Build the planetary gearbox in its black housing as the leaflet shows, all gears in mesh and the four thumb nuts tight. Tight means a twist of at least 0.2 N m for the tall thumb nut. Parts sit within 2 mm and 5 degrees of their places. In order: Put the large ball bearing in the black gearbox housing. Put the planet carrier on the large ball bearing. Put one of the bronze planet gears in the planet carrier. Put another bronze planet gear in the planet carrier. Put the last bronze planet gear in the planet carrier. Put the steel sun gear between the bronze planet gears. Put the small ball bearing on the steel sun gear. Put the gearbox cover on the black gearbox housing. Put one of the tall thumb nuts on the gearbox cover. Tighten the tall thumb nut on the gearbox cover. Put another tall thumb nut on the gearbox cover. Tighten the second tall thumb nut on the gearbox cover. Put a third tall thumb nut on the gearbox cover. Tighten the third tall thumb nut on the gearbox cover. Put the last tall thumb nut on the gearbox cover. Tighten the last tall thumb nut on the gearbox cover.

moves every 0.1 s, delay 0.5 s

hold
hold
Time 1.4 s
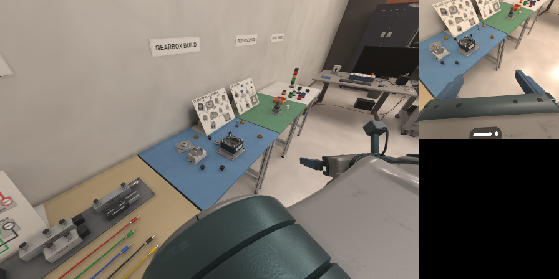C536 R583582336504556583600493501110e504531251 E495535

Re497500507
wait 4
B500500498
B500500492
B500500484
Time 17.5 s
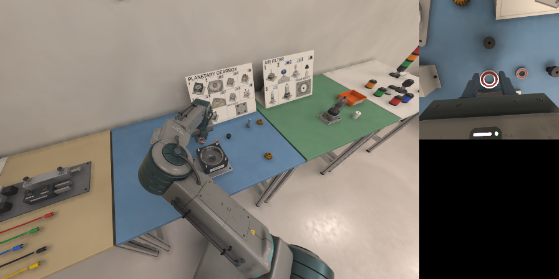C550 R486659382494599513592500540041e474576291 E526550

R523505449
R520518456
R514519468
R509512482
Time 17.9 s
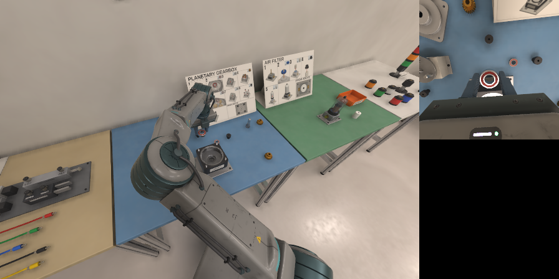C550 R489640376494599513592500540041e477565283 E526550

R504505492
hold
hold
hold
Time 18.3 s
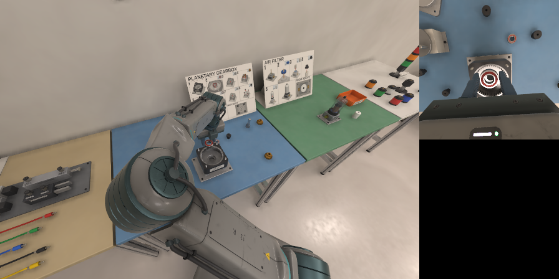C550 R497640357494599513592500540041e477555269 E526550

R500505500
R500511499
R501520499
R502526499
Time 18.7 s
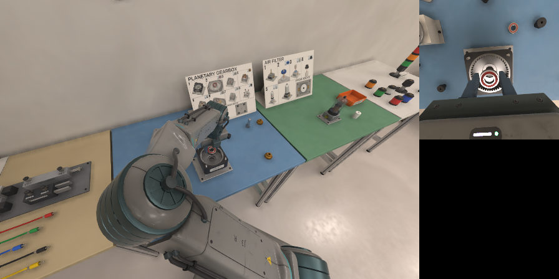C550 R499643353495599513592500540041e477554266 E526550

R501528499
R501525499
R500519499
R501513500
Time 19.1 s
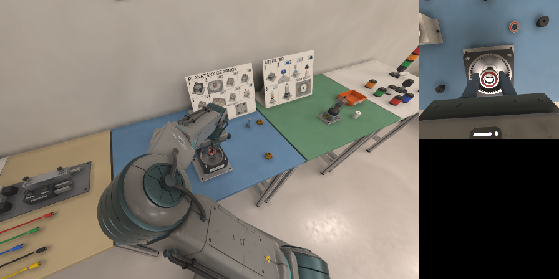C550 R499646352495599513592500539041e477555267 E526550

R500507500
hold
hold
R500501500500500500510
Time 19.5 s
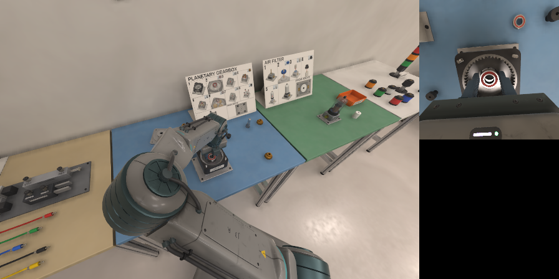C550 R499656352495599513592500539041e475559270 E526550

R500501500500500500507
hold
hold
R500497500
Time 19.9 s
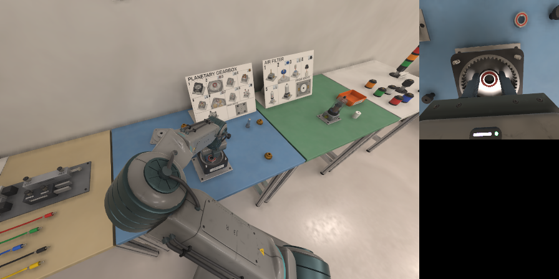C550 R500659352494599513592500539041e474561272 E526550

R500491500
R500480500
R500468499
R497461500501499500500
R491461500502498501500
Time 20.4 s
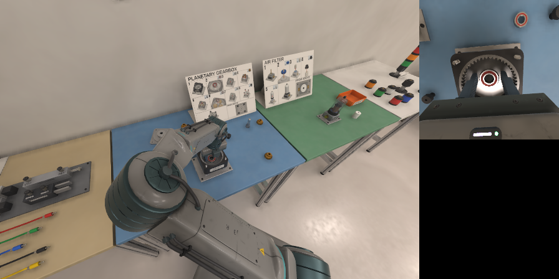C550 R500659352494599513592500539048e474561272 E526550

R481469501503497501470e506486482
R469480502505495503500e503490482
R455492502508492504500
R444503502510489505500
